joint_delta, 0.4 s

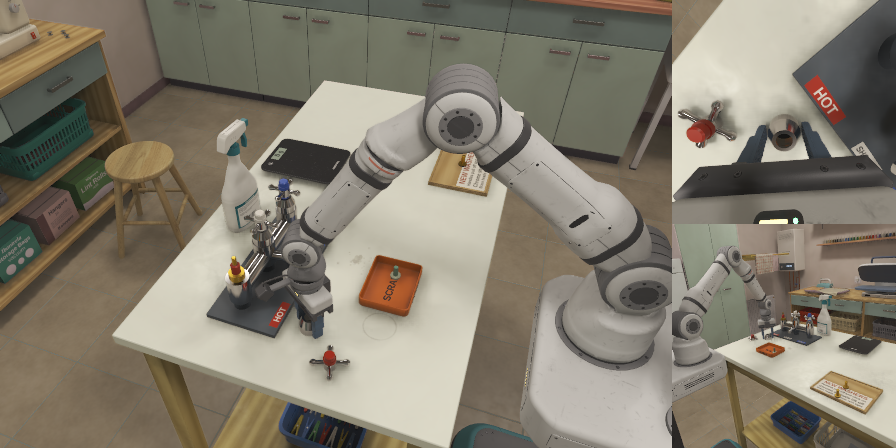R joints -11 45 102 0 33 135, 594 101 17, 0 0 -100, 83 -56 0, 49. Torso joints 580. Base. Camera 279 728 900, 28 -70 -66, -93 -36 -1

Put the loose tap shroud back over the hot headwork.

R500491501500508500489 B500500500
